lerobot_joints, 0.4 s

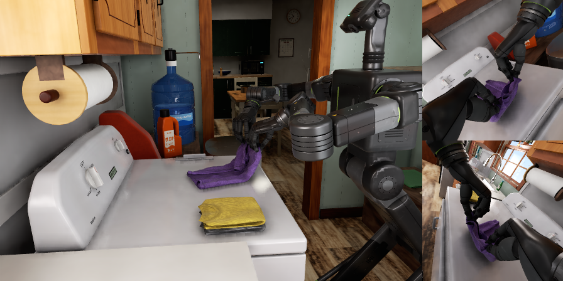R joints 67 67 -68 126 85 -45 8, 394 -143 1020, 3 26 -97, 63 74 22, 0, tips 15 43 125, 22 53 126, 2 50 126, -12 47 122, -27 49 109. L joints 80 24 -86 132 33 -86 89, 369 -45 1020, 16 -20 -97, -92 32 -22, 0, tips 15 -40 125, 22 -53 126, 4 -56 124, -12 -48 120, -28 -50 109. Torso joints 330. Base. Camera 593 1048 1353, -4 -96 -26, -100 5 -2
{"right_j1.pos": 67.1, "right_j2.pos": 67.3, "right_j3.pos": -67.8, "right_j4.pos": 125.7, "right_j5.pos": 84.6, "right_j6.pos": -45.1, "right_j7.pos": 7.8, "right_grip.pos": 0, "right_thumb_x.pos": 15.2, "right_thumb_y.pos": 42.7, "right_thumb_z.pos": 124.5, "right_index_x.pos": 22.4, "right_index_y.pos": 53.2, "right_index_z.pos": 126.3, "right_middle_x.pos": 1.6, "right_middle_y.pos": 49.6, "right_middle_z.pos": 125.5, "right_ring_x.pos": -12.4, "right_ring_y.pos": 47.0, "right_ring_z.pos": 121.8, "right_little_x.pos": -27.3, "right_little_y.pos": 49.1, "right_little_z.pos": 109.5, "left_j1.pos": 80.5, "left_j2.pos": 23.6, "left_j3.pos": -86.4, "left_j4.pos": 131.8, "left_j5.pos": 33.1, "left_j6.pos": -86.1, "left_j7.pos": 89.2, "left_grip.pos": 0, "left_thumb_x.pos": 15.4, "left_thumb_y.pos": -39.7, "left_thumb_z.pos": 124.7, "left_index_x.pos": 22.1, "left_index_y.pos": -52.8, "left_index_z.pos": 126.4, "left_middle_x.pos": 3.9, "left_middle_y.pos": -56.5, "left_middle_z.pos": 123.7, "left_ring_x.pos": -12.3, "left_ring_y.pos": -48.1, "left_ring_z.pos": 119.7, "left_little_x.pos": -28.1, "left_little_y.pos": -50.0, "left_little_z.pos": 109.0, "t1.pos": 330.1, "forward.pos": 0.0, "left.pos": 0.0, "turn_left.pos": 0.0}

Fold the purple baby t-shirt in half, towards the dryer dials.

{"right_j1.pos": 73.2, "right_j2.pos": 60.9, "right_j3.pos": -66.0, "right_j4.pos": 119.3, "right_j5.pos": 89.5, "right_j6.pos": -54.3, "right_j7.pos": 10.5, "right_grip.pos": 0, "right_thumb_x.pos": 20.0, "right_thumb_y.pos": 79.4, "right_thumb_z.pos": 103.7, "right_index_x.pos": 18.7, "right_index_y.pos": 30.7, "right_index_z.pos": 115.3, "right_middle_x.pos": 5.4, "right_middle_y.pos": 38.6, "right_middle_z.pos": 119.5, "right_ring_x.pos": -12.5, "right_ring_y.pos": 47.1, "right_ring_z.pos": 121.9, "right_little_x.pos": -27.9, "right_little_y.pos": 49.5, "right_little_z.pos": 109.4, "left_j1.pos": 84.1, "left_j2.pos": 28.6, "left_j3.pos": -80.2, "left_j4.pos": 127.9, "left_j5.pos": 45.7, "left_j6.pos": -79.5, "left_j7.pos": 81.7, "left_grip.pos": 0, "left_thumb_x.pos": 19.5, "left_thumb_y.pos": -77.3, "left_thumb_z.pos": 104.6, "left_index_x.pos": 18.2, "left_index_y.pos": -27.6, "left_index_z.pos": 114.3, "left_middle_x.pos": 4.2, "left_middle_y.pos": -50.9, "left_middle_z.pos": 121.2, "left_ring_x.pos": -11.8, "left_ring_y.pos": -47.4, "left_ring_z.pos": 119.7, "left_little_x.pos": -28.0, "left_little_y.pos": -49.9, "left_little_z.pos": 109.0, "t1.pos": 328.8, "forward.pos": 0.0, "left.pos": 0.0, "turn_left.pos": 0.0}
